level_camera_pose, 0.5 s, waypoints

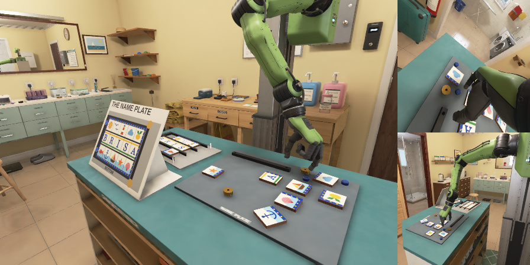R 307 301 591, -22 97 4, 63 18 -76, 42, tips 15 7 124, 15 86 125, 7 44 74, -10 40 66. Base. Camera 367, -1 32 95, 100 3 0
R577575398478597504563518424042t500500500i500500500m500500500r500500500 B500500500

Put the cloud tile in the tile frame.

R576575398478597505563518424043t500501500i500499500r500500499 B533501513
